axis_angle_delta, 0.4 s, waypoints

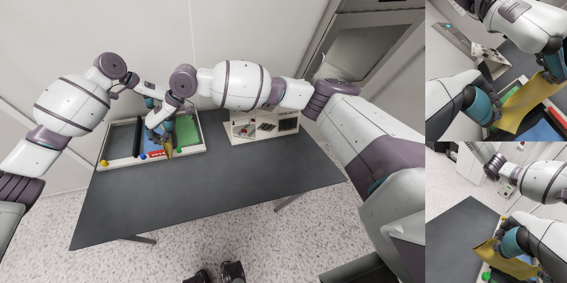R 590 69 196, 0 -1 -100, 4 100 -1, 0, tips 24 64 150, 30 84 153, 6 72 154. L 756 71 201, 13 -1 -99, 4 100 0, 0, tips 23 -43 152, 30 -63 153, 6 -58 153. Base. Head -15 52. Camera 186 -19 642, 60 -16 -78, -26 -97 0

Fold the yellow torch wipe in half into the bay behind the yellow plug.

right position: 5.1 6.9 -1.4; rotation: 0.49 -0.87 -0.07 0.5; thumb: -0.1 0.5 -0.2; index: 0.0 -0.2 -0.1; middle: 0.0 -0.5 -0.2
left position: 5.0 6.8 -1.3; rotation: -0.02 -0.94 0.33 1.2; thumb: 0.0 -0.7 -0.2; index: 0.0 0.3 -0.1; middle: 0.0 0.3 -0.2
base: 0.0 0.0 0.0
